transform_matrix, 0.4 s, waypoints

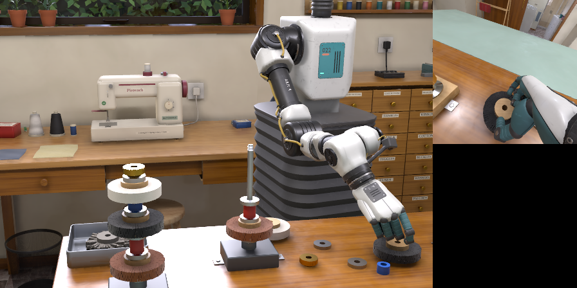R 668 -158 45, 3 40 -91, 100 -8 0, 33, tips 15 13 110, 15 80 111, 6 43 74, -10 40 66, -22 39 59. Base. Camera 1610 -899 551, -92 31 -25, 32 95 0
matrix: 0.079 0.996 0.031 0.668 0.911 -0.084 0.404 -0.158 0.405 -0.004 -0.914 0.045; gripper: 0.033; thumb: 0.015 0.013 0.110; index: 0.015 0.080 0.111; middle: 0.006 0.043 0.074; ring: -0.010 0.040 0.066; little: -0.022 0.039 0.059
base: 0.000 0.000 0.000

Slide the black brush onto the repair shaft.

matrix: 0.079 0.996 0.032 0.669 0.911 -0.085 0.404 -0.157 0.405 -0.003 -0.914 0.027; middle: 0.006 0.043 0.075; little: -0.021 0.039 0.059
